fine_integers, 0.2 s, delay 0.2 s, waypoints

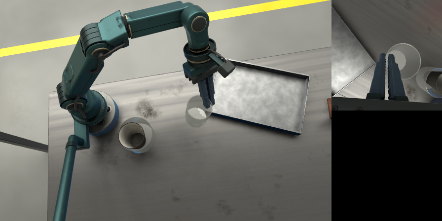R 361 -75 1051, 10 -45 -89, -90 -41 11, 4. Camera 283 -277 1678, -6 30 -95, 99 -13 -10
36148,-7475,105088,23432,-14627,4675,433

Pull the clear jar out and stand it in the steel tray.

45281,-4370,102389,27342,-8755,6348,0
